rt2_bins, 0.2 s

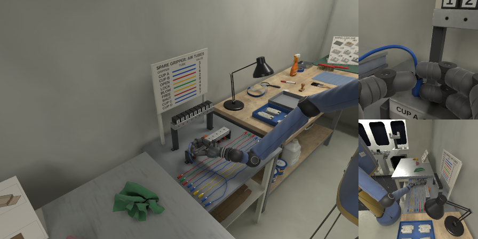R 871 -11 110, 94 34 -3, 34 -94 2, 1, tips 0 -14 159, 15 6 161, -15 12 161. Base. Camera 175 685 941, 63 -55 -54, -69 -72 -7

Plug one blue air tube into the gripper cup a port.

0 128 129 132 128 128 128 255 128 122 131 128 136 131 128 134 130 128 128 128
